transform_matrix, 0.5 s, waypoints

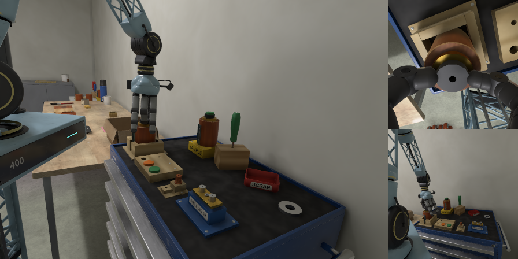R 340 354 121, 0 -1 -100, 19 -98 1, 34, tips 0 -31 158, 30 99 175, 0 27 160, -30 108 171. Camera 556 -480 339, -3 96 -27, 100 5 7
matrix: 0.982 0.191 0.000 0.340 0.191 -0.982 -0.006 0.354 -0.001 0.005 -1.000 0.121; gripper: 0.034; thumb: 0.000 -0.031 0.158; index: 0.030 0.099 0.175; middle: 0.000 0.027 0.160; ring: -0.030 0.108 0.171

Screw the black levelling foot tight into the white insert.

matrix: 1.000 0.011 -0.001 0.340 0.011 -1.000 -0.006 0.354 -0.001 0.006 -1.000 0.121; gripper: 0.019; thumb: 0.000 -0.030 0.158; index: 0.030 0.098 0.175; middle: 0.000 0.025 0.160; ring: -0.030 0.108 0.170
